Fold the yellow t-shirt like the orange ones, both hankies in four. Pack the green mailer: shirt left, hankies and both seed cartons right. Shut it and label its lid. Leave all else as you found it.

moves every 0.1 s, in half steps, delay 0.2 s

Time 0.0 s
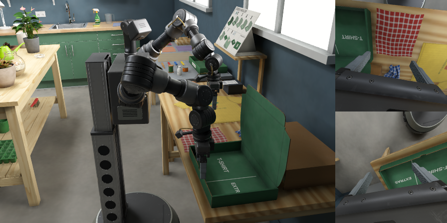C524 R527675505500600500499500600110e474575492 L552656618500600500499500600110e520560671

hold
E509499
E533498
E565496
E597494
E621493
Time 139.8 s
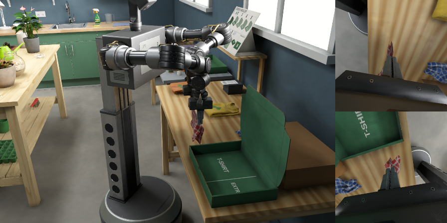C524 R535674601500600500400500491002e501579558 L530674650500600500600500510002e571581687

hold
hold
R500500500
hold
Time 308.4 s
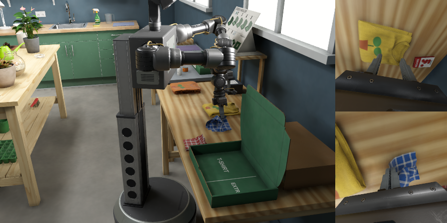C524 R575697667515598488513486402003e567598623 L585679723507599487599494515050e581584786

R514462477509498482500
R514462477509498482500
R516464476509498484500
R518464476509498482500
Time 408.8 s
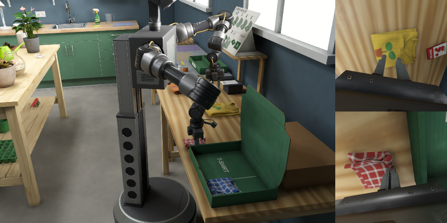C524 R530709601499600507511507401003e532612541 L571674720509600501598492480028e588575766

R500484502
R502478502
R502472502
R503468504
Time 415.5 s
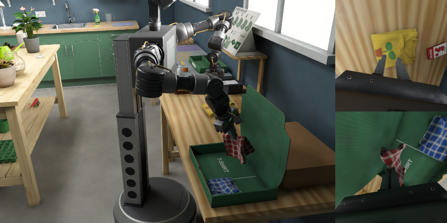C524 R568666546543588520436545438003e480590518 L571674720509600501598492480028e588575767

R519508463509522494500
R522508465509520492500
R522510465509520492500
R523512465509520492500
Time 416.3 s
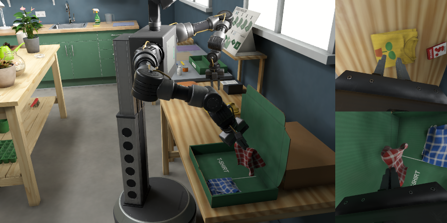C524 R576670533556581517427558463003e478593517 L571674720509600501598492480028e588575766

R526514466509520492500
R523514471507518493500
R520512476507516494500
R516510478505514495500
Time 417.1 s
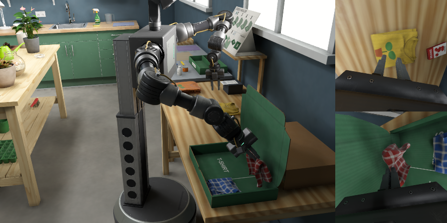C524 R585675521566575510426566487003e483596518 L571674720509600501598492480028e588575766

hold
R500498500
hold
hold
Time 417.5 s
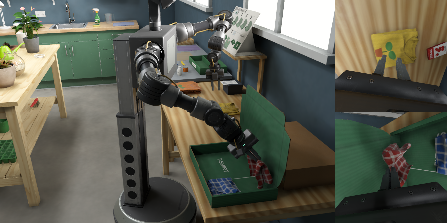C524 R586676521566574510427567489003e483596518 L571674720509600501598492480028e588575766

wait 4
R502500502
R506502501500500498500
R511504502501500496500
R513504504501500494500
R517506503502502491500
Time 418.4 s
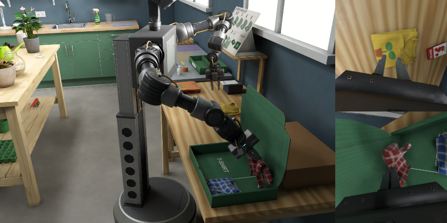C524 R587676521567573510428568489003e484597518 L571674720509600501598492480028e588575766

R521506502502502489500
R519510502502500489500
R515514503500500492500
R509518502501500494500
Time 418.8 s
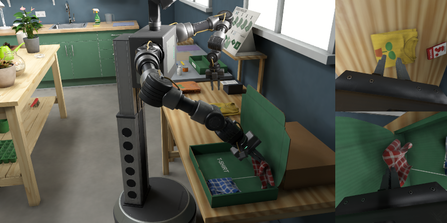C524 R591678521572569511432573490003e486599518 L571674720509600501598492480028e588575766

R504520501
R500522500
R496522501
R489520498499500504500
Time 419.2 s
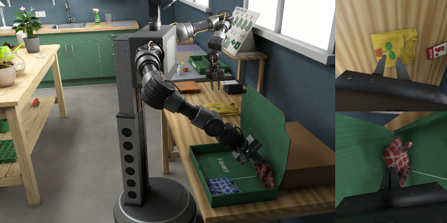C524 R592681521574567511434574490003e487600519 L571674720509600501598492480028e588575766

R485518499500500508500
R483518497498500509500e508490500
R481518498498500509500e502496500
R483516497500500508500e500498500
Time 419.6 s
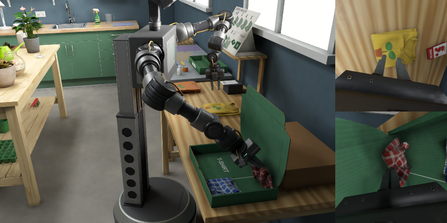C524 R590686521571570511431571490003e489601519 L571674720509600501598492480028e588575766

R481516498500500510500
R481514498498500511500
R479516498498500513500
R479516498498500513500
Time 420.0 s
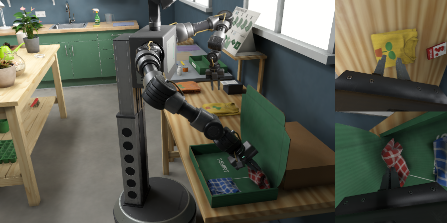C524 R586689521567574510427567489003e489601519 L571674720509600501598492480028e588575766

R479516496498500513500
R479516496498500513500
R479514498498502513500
R482512500498502513500
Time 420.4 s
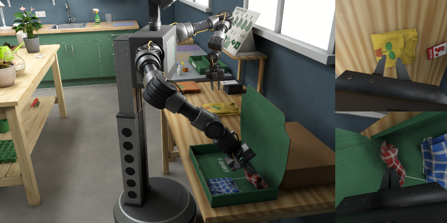C524 R582692520560579509421561488003e489600519 L571674720509600501598492480028e588575766

R485510499498500511500
R489508498
R491506498499500504500
hold
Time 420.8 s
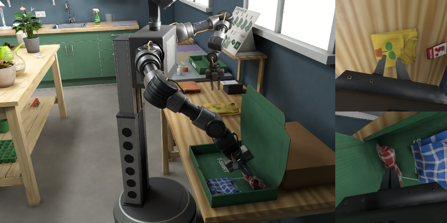C524 R578695519554584508417554488003e490600519 L571674720509600501598492480028e588575766

R498500500500500502500
hold
hold
hold
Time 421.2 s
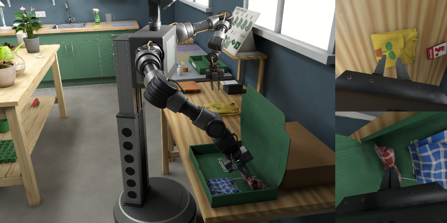C524 R578695519552585508416553488003e490600519 L571674720509600501598492480028e588575766

R498500500
R496502499498500502500
R491506498499500504500
R489508498499500506500
R487510498499500506500
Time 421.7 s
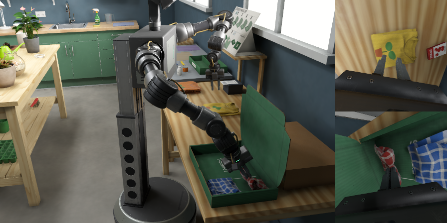C524 R577696519551586508415552487003e490600519 L571674720509600501598492480028e588575766

R485512497500500508500
R483514497500500508500
R483514497498500509500
R485514497498500509500
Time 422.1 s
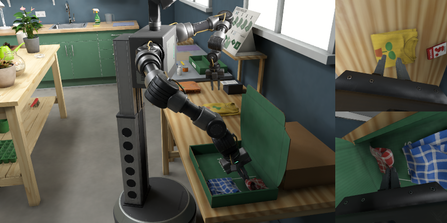C524 R574698519547588507413547487003e491600519 L571674720509600501598492480028e588575766

R485514497498500509500
R485514497500500508500
R487514498500500508500
R489514498499500506500
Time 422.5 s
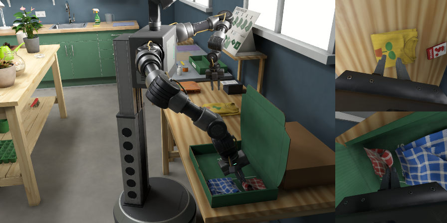C524 R571701518541591506410542486003e492600520 L571674720509600501598492480028e588575766

R491512498499500506500
R494508499
R496504499498502502500
hold
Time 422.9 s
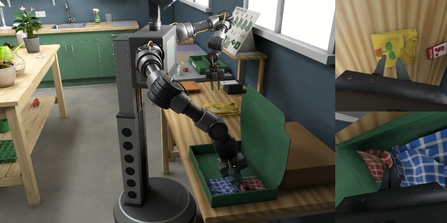C524 R569704518538592506409538486003e494601520 L571674720509600501598492480028e588575766

R498502500500500502500
hold
hold
hold
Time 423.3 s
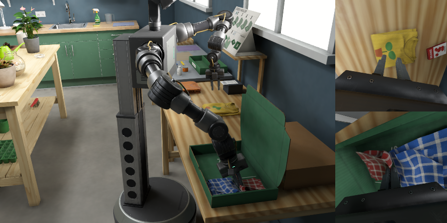C524 R569704517537593506408537486003e494601520 L571674720509600501598492480028e588575766

hold
R500498500499500504510
R500498500499500506506
R500500500498500509505
R498502500498500513500
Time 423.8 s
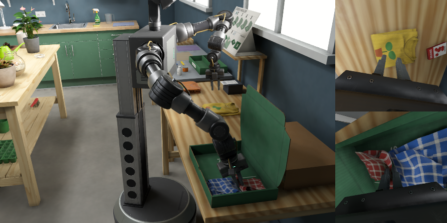C524 R569704517535594505407535486013e495601520 L571674720509600501598492480028e588575766

R498500500499500515512
R496498499497500515500
R492498500497500515505
R487494498497500515500
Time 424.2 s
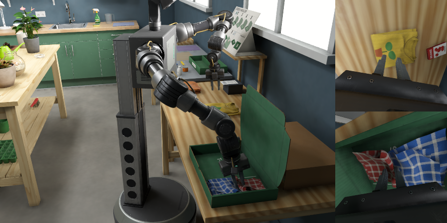C524 R568704517527596504405527486020e499600521 L571674720509600501598492480028e588575766

R487490498498500513500
R488488500500500508500
R490488502
R492484502
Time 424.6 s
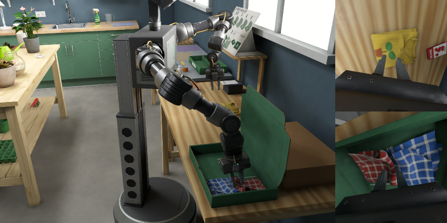C524 R566703517518598503403518486025e503598523 L571674720509600501598492480028e588575766

R494484501
R494484501
R495484503
R496486503
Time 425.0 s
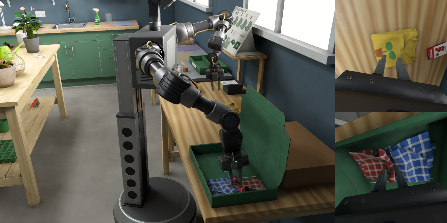C524 R564700517517598503403517485025e501597522 L571674720509600501598492480028e588575766

R496488501
R496492501
R498494500
R498496500
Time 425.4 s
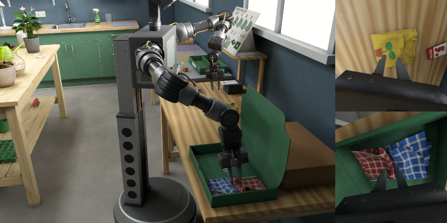C524 R563697518517598503403517485025e500595521 L571674720509600501598492480028e588575766

hold
hold
hold
R500498500 L500500508502500500500
R500496500 L502500518502500500503
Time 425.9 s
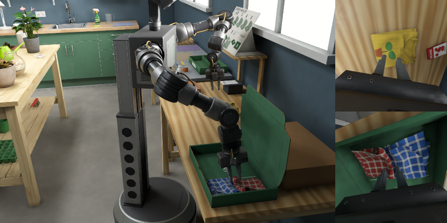C524 R563697518517598503403517485025e499595521 L571674720509600501598492480028e588575766

R498492500 L502498528504502499500
R496488503 L503500536506502499500
R495484503 L503500544508502498500
R494484501 L504500552510502498504
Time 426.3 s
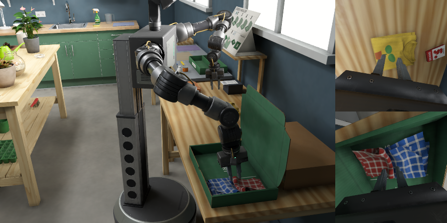C524 R563696518517598503403517485025e499595521 L572674724509600503597492479031e587575769

R494482501 L504498562512502498500
R494480501 L504500571512502500503
R493478504 L505500576512504498500e475496548
R493476504 L505500576514504497503e477496548
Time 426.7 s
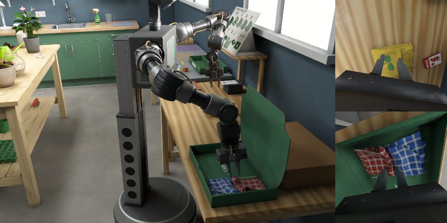C524 R562692518517598503403517485025e497593520 L573674736511599510597492477038e584575776

R493476504 L505498576514502497500e475500546
R493478504 L506498572514502497503
R493480504 L507500574514504497500
R493480504 L507500574514504497503
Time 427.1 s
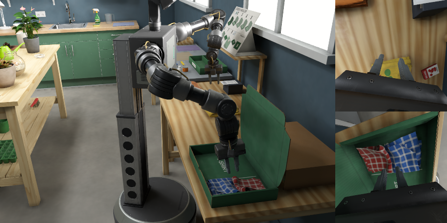C524 R560687519517598503403517486025e493591520 L574674754513597520596493474044e578575789

R491482504 L505502576514502497500e471492538
R489482504 L505502575514502497503e472488534
R487486505 L507502574514504497500e470498535
R487486505 L505504575514504497504
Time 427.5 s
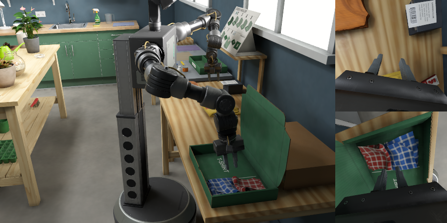C524 R559683519517598503403517485025e491591519 L575674767515595527596493471050e573575796

R479482508498498502500 L505506575514502497500
R472480514498496502500 L505506575514502497504
R465482517498494502500 L507506574514504497500
R459486519499492504500 L505506575514504497505
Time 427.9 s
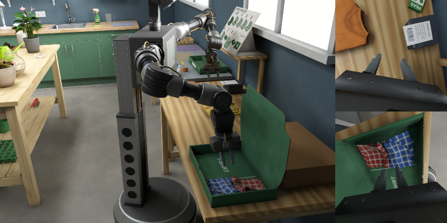C524 R554680521516599502403516484025e486590518 L576676784517591537595495468058e564577807

R457492519499492504500 L504508573513504495500
R457494519499494504500 L506510572515504495504e464516532
R455494521499494504500 L509512574516502497500
R455492521498494502500 L508512572514502497504
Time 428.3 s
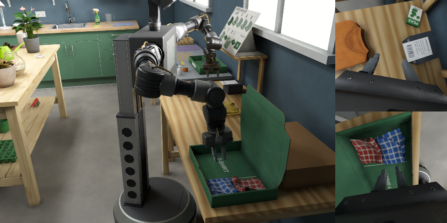C524 R545677525514599502403514479025e479590518 L578677800520587545594496465067e554582816

R455494519498492502500 L505512575514504497500
R455492519499492504500 L503510575516504497505
R455492521499494504500 L504508573516504497500
R455494521501494504500 L506512570514504497504e445536531
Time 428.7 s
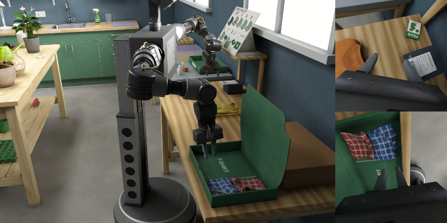C524 R537676529512599501404512474025e473591517 L579680813523582552593498463076e547586821

R455498521501492504500 L510516569513504495500e444538528
R451496522499492504500 L514520569513502495500e455532521
R444496526497490507500 L518524560510502498500e466526513
R442496528499488506500 L518526547504502499505e469518510
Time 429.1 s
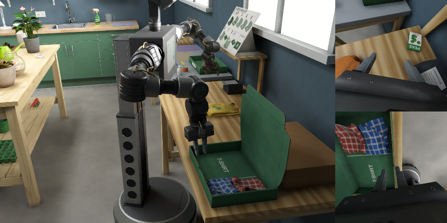C524 R527675534509600501405509469025e464594518 L581683830526576560592500461080e535594827

R450500524499490506500 L517524535e479510508
R459500520499492504500 L517520523500500498500e491508504
R464500515499492504500 L516518517e496508501
R466500515501492504500e482494504 L514520518e498508500
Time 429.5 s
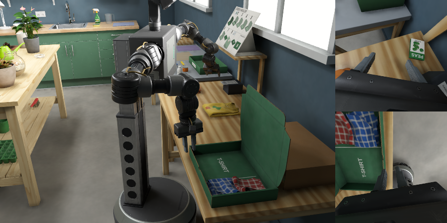C524 R516674539506600500408505462025e458596519 L585688838526574562592501460085e531597829

R461500518501492506500e478490502 L517522523e502508500
R456500523499492506500e476488505 L517526525500500500503e506510499
R457500521499492504500e478492504 L519524523
R465500517499492504500e482490504 L516522519
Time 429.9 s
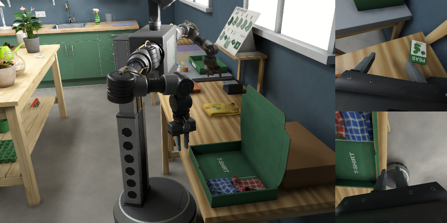C524 R509674542503600501410503457025e454595519 L587692842526574562592501461085e532598828

R474500513 L513516514
R481500508500496502500 L508510511
R491500504
hold
